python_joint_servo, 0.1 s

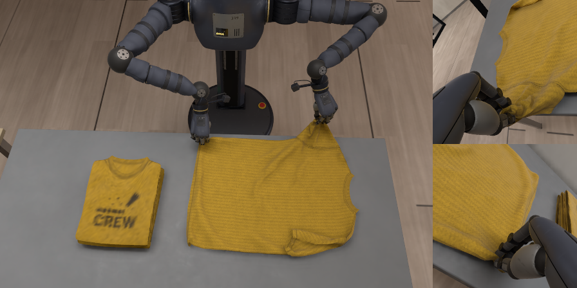R joints 96 30 -121 118 -140 67 -75, 491 -82 837, 0 0 -100, 100 3 0, 0, tips 15 39 126, 21 52 126, 4 54 126, -13 47 122, -28 49 109. L joints 107 86 -121 135 43 -74 87, 423 374 902, 0 0 -100, -88 -48 0, 0, tips 16 -40 125, 23 -54 127, 4 -51 125, -12 -47 122, -28 -49 110. Torso joints 656. Base. Camera 1239 54 2179, -48 -6 -88, -5 100 -4
right.servo_j([1.670, 0.524, -2.107, 2.066, -2.443, 1.176, -1.308])
right.gripper.move(0.000)
right.move_thumb(0.015, 0.039, 0.126)
right.move_index(0.021, 0.052, 0.126)
right.move_middle(0.004, 0.054, 0.126)
right.move_ring(-0.013, 0.047, 0.122)
right.move_little(-0.028, 0.049, 0.109)
left.servo_j([1.868, 1.502, -2.112, 2.349, 0.755, -1.296, 1.512])
left.gripper.move(0.000)
left.move_thumb(0.016, -0.040, 0.125)
left.move_index(0.023, -0.054, 0.127)
left.move_middle(0.004, -0.051, 0.125)
left.move_ring(-0.012, -0.047, 0.122)
left.move_little(-0.028, -0.049, 0.110)
torso.move(0.656)
base.move(0.000, 0.000, 0.000)

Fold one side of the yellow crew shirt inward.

right.servo_j([1.669, 0.531, -2.108, 2.077, -2.447, 1.186, -1.298])
right.move_thumb(0.019, 0.075, 0.108)
right.move_index(0.019, 0.033, 0.117)
right.move_middle(0.005, 0.043, 0.121)
right.move_ring(-0.013, 0.048, 0.122)
left.servo_j([1.850, 1.579, -2.115, 2.397, 0.729, -1.215, 1.380])
left.move_thumb(0.019, -0.073, 0.109)
left.move_index(0.019, -0.033, 0.117)
left.move_middle(0.005, -0.042, 0.121)
left.move_ring(-0.013, -0.047, 0.122)
